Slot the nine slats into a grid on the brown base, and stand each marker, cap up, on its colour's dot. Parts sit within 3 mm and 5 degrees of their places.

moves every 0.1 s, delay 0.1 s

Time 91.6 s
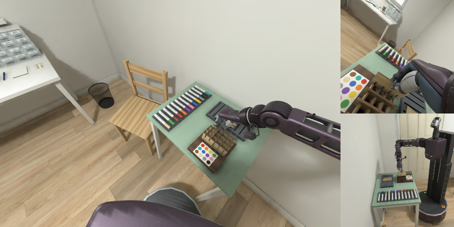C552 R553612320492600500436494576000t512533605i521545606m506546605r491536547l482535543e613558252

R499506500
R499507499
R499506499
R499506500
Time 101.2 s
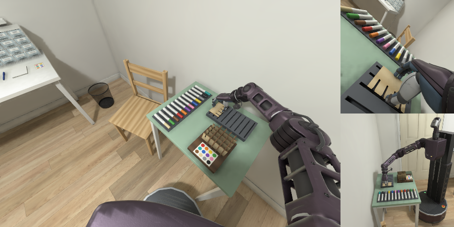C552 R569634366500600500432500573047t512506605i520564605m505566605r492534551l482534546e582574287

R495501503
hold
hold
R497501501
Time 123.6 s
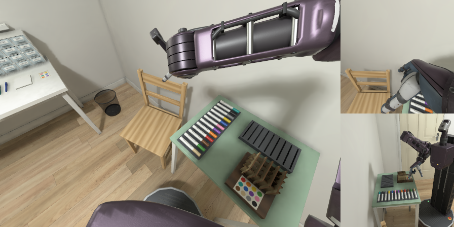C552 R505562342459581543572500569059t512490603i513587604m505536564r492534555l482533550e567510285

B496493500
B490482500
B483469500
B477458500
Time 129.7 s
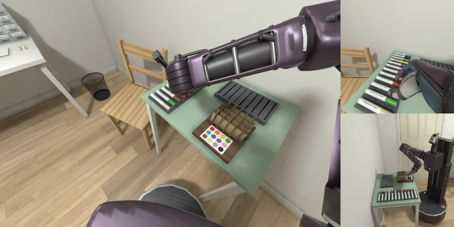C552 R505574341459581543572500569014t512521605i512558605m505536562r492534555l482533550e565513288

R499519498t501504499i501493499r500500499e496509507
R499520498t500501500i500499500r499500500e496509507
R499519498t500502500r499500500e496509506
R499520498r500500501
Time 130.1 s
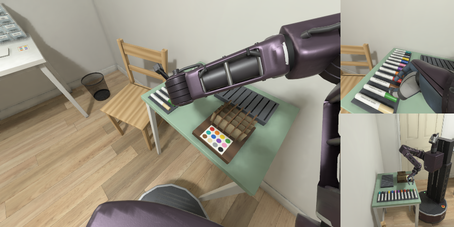C552 R505581341459581543572500569010t513522604i513554605m505536562r491534555l482533550e564516290

R499519498
R499516498
R499514499e501514506
R499511499e502512505
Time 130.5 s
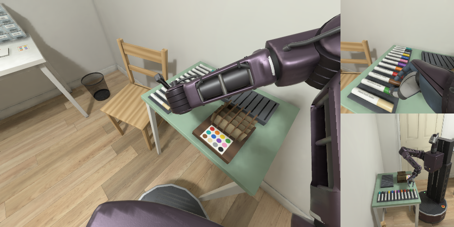C552 R505588340459581543572500569011t513523605i513556606m505536562r492534556l482533550e563522293

R499511499
R500510499
R499510499
hold
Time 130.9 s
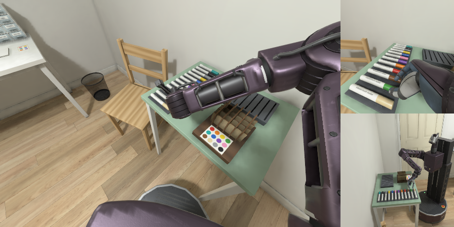C552 R505592340459581543572500569011t513523605i513556606m505536562r492534556l482533550e563526295

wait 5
R500500499
hold
hold
hold
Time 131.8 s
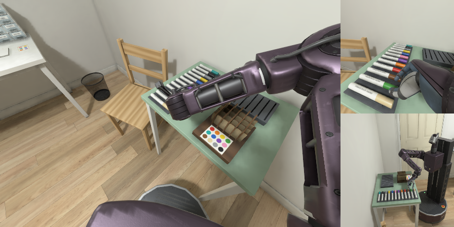C552 R505593340459581543572500569011t513523605i513556606m505536562r492534556l482533550e563526295

R499505500
R499511500
R499515500
R499513500
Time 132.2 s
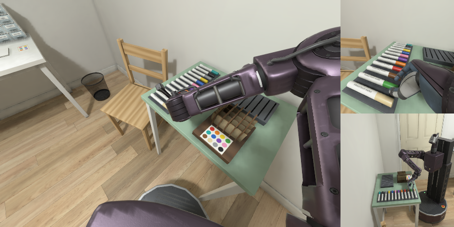C552 R505596340459581543572500569011t513523605i513556606m505536562r492534556l482533550e563528296

R499508499
R499503499
hold
Rt500506500i500494500
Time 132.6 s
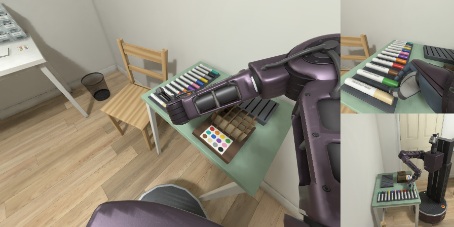C552 R505598340459581543572500569011t513523605i513556606m505536562r492534556l482533550e563531297

hold
Rt500505500i501494500
Rt500502499
Rt500507498i501492497m500500499r500500499
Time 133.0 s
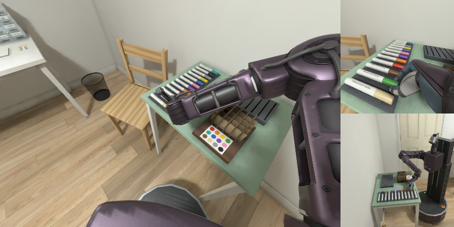C552 R505598340459581543572500569005t513526605i513552606m505536562r492534556l482533550e563531297

Rt501513496i502486495m500500497r500500497l501500498
Rt501516495i502485494
Rm500500497
Rt502517494i503485494m500500497r500500498l501500498
Rr500500498
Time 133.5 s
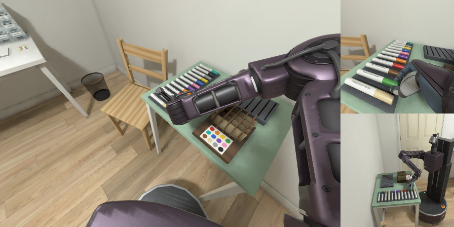C552 R505598340459581543572500569004t513527605i513550605m505536559r492534553l482533548e563531297

Rm500500497r500500498l500500498
hold
R500493499499500499500t501515495m500500498r500500498l500500498
R501480499499499498500m500500498r500500498e500483494
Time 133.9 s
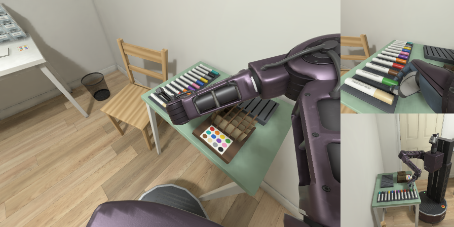C552 R505598340459581543572500569003t513528604i514550606m505537556r492534551l482533546e563531297

R509466495497497493500e506465485
R521457489493493484500t502515495m500501498r500501498l500501499
R533454484489490476500
R538454481487488471500e510444461
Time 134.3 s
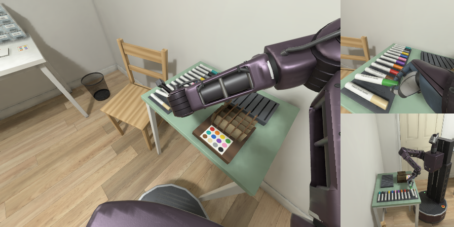C552 R510586338468588536568495573004t512527604i515550606m505537553r492534549l482534544e566515289

R540455480486487470500e504444456
R540455479485487469500t504515495r499501499l500501499e498445452
R541455479485487469500e497454452
R541456479486487469500e499464456
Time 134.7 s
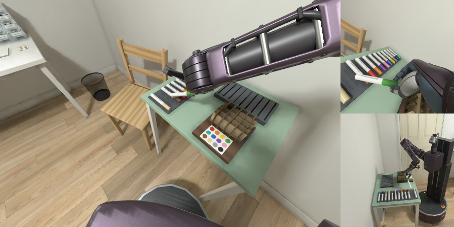C552 R524572331496598519553486583004t512527604i515550606m505538553r492535548l482534543e567500276

R541456479486487469500e502473459
R541458479485487469500e498475459
R541458479485488469500e497478459
R541458479486488469500e501483462
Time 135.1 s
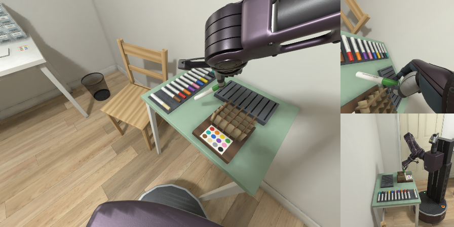C552 R541556323532595504532485593004t513527604i515550605m505538553r491535547l482535543e567488260

R540459479486487469500e507489465
R541461478486487469500e510493467
R535480481488489473500e509496476
R524512487491493481500
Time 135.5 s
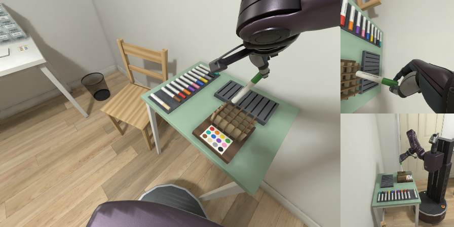C552 R558540315566575497511493599004t514527604i515550605m505538553r491535547l482535543e570483246

R512536493495496489500
R504541498
R500530500
R499515500
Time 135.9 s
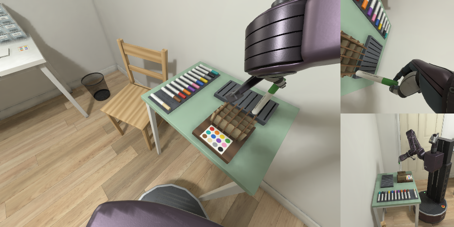C552 R565547311579561497504500600004t514527605i515550605m505538553r491535547l482535543e571484248

R499505499
hold
hold
hold
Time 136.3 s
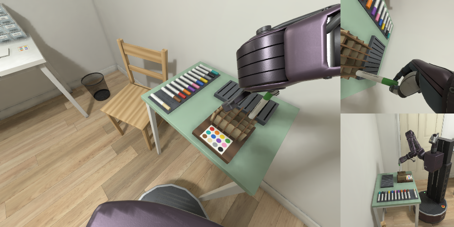C552 R565552311579562497504500600004t514527605i515550605m505538553r491535547l482535543e571485251

R500499501501500500500t503516495r500501500
R501499501503500500500
R501502500e497498499
R500504500e494497500
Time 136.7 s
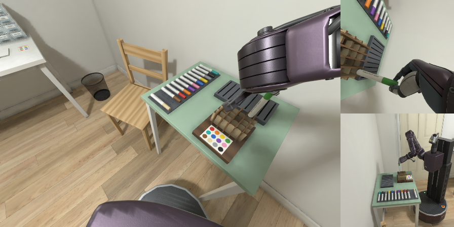C552 R566552311579562498504498600004t514527605i515550605m505538553r491536547l482535543e571485251

R499506500e492497501
R498506500e493499502
R499507500e494499502
R499506500e494499503
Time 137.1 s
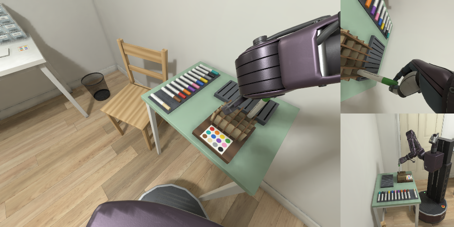C552 R566554311579562499504497600004t515527605i515550605m505538553r491536547l482535543e568484251

R499506500e495499504
R499506500
R499506500
R499505500
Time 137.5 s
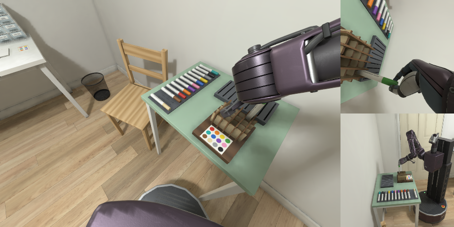C552 R566556311579562499504497600004t515527605i515550605m505538553r491536547l482535543e567484252

hold
hold
hold
R499502500498500500500
R499504501496500500500
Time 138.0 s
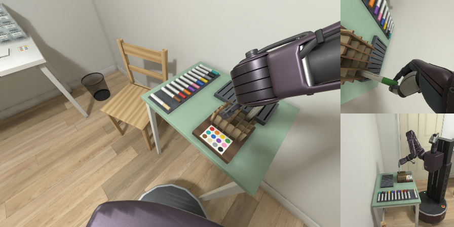C552 R566557311579562499504497600004t515527605i515550605m505538553r491536547l482535543e567484253

hold
hold
hold
R498506500499500499500
R499513500
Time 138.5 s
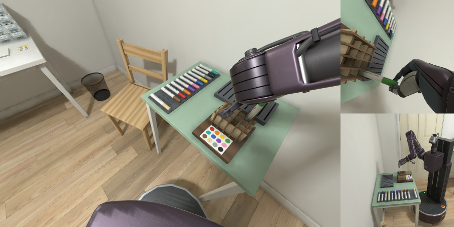C552 R566558311579562497504501600004t515527605i515550605m505538553r491536547l482535543e567485255

R499518500
R499518500
R499516500
R499513500
